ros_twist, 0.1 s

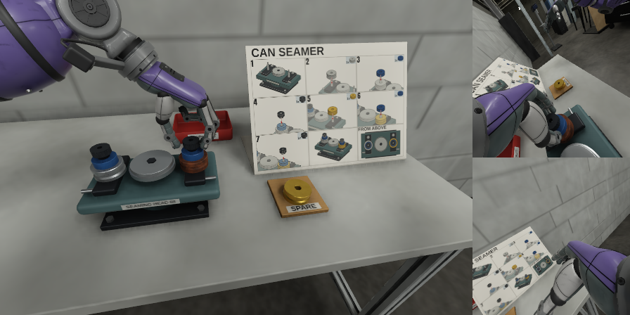R 495 -299 228, 33 76 -56, 91 -42 -4, 96, tips 15 -12 123, 21 106 124, 4 106 125, -13 107 122. L 504 205 135, 0 1 -100, -42 91 1, 36, tips 15 -22 124, 24 -72 125, 7 -72 126, -10 -40 66. Base. Camera 204 25 343, 78 23 -59, 28 -96 0

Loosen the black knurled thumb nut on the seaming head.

right_twist: {linear: {x: 0.000, y: 0.000, z: 0.000}, angular: {x: 0.00, y: 0.00, z: 0.00}}
right_gripper: {position: 0.096}
right_thumb: {thumb_x: 0.000, thumb_y: 0.000, thumb_z: 0.000}
right_index: {index_x: 0.000, index_y: 0.000, index_z: 0.000}
right_middle: {middle_x: 0.000, middle_y: 0.000, middle_z: 0.000}
right_ring: {ring_x: 0.000, ring_y: 0.000, ring_z: 0.000}
left_twist: {linear: {x: 0.000, y: 0.000, z: 0.000}, angular: {x: -0.04, y: 0.00, z: -1.48}}
left_gripper: {position: 0.036}
left_thumb: {thumb_x: 0.000, thumb_y: 0.000, thumb_z: 0.000}
left_index: {index_x: 0.000, index_y: 0.000, index_z: 0.000}
left_middle: {middle_x: 0.000, middle_y: 0.000, middle_z: 0.000}
left_ring: {ring_x: 0.000, ring_y: 0.000, ring_z: 0.000}
cmd_vel: {linear: {x: 0.000, y: 0.000}, angular: {z: 0.00}}
